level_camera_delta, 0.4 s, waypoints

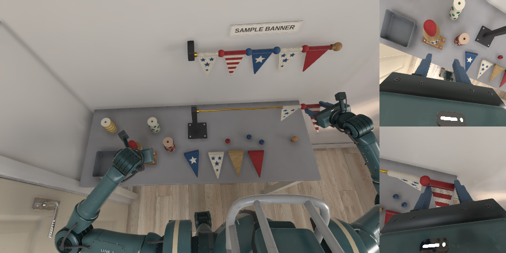R 485 773 432, -15 68 72, 90 -22 38, 55. L -221 747 225, -7 94 35, 98 0 21, 52. Base. Camera 990, -5 91 42, 100 5 0

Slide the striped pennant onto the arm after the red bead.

R475500500500500500497 L500500500 B500500500
